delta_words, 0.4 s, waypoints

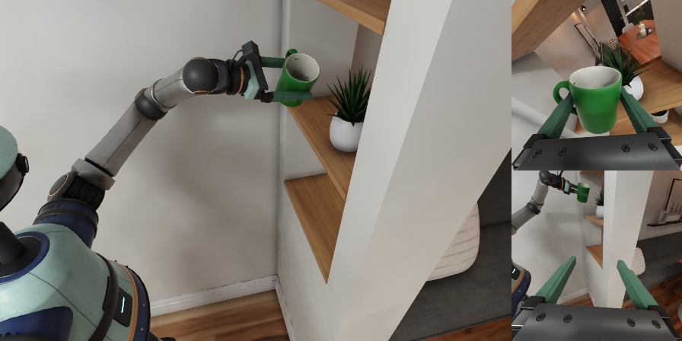R 47 457 32, 20 16 97, 97 11 -22, 80. L 88 285 644, 90 23 38, 24 47 -85, 78. Camera 800, -2 65 76, 100 4 0

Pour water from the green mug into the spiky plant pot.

R right 0 L right 22 up 34 away 19 tipaway 8 ccw 4 tipright 1 close 23
